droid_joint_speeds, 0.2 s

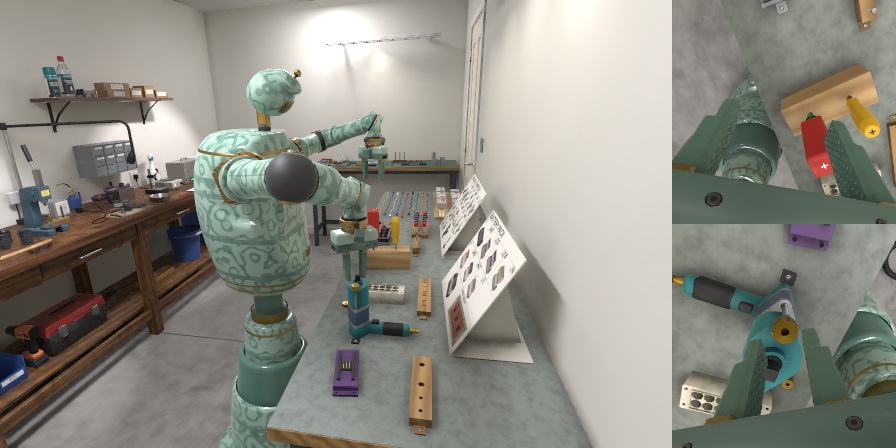R joints 111 55 -120 136 110 -85 166, 319 -218 188, 0 0 -100, -89 -46 0, 29. L joints 106 85 -85 121 148 -132 -41, 335 407 325, 0 -1 -100, 81 -59 1, 68. Torso joints 421. Base. Camera 418 -1146 613, -15 94 -29, 99 14 -4

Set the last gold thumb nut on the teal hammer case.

[0.13, 0.02, 0.05, 0.01, 0.21, -0.07, -0.04, 0.74, -0.01, 0.00, 0.00, -0.01, -0.01, 0.01, -0.02, 0.38, 0.001, 0.000, 0.000, 0.00]
